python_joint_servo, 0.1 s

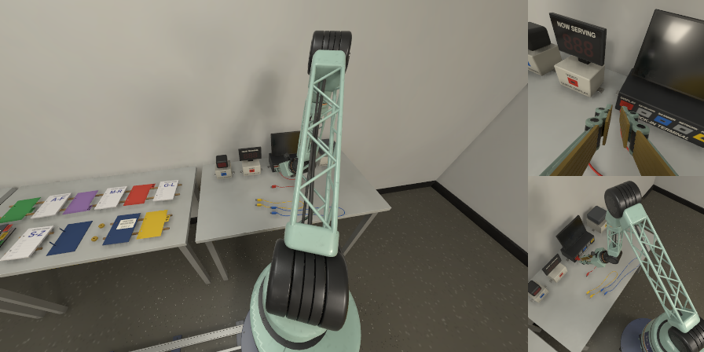R joints 66 59 125 -36 -51 -7, 487 -663 106, 65 -36 -67, -44 -89 5, 19. Torso joints 276. Base. Camera 28 143 911, 42 -59 -69, -81 -59 0
arm.servo_j([1.160, 1.025, 2.187, -0.623, -0.898, -0.118])
arm.gripper.move(0.019)
torso.move(0.276)
base.move(0.000, 0.000, 0.000)

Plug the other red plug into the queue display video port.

arm.servo_j([1.238, 1.026, 2.132, -0.969, -0.866, -0.094])
arm.gripper.move(0.000)
